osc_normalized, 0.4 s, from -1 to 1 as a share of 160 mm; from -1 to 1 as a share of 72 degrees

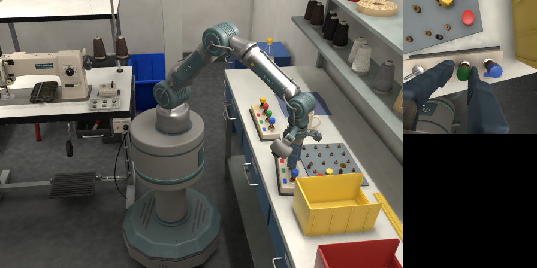R 539 -348 79, 0 0 -100, -34 -94 0, 33. Camera 357 -1580 1025, -10 82 -56, 99 12 0

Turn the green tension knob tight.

[0.009, -0.010, -0.001, 0.000, 0.000, 0.112, 0.26]
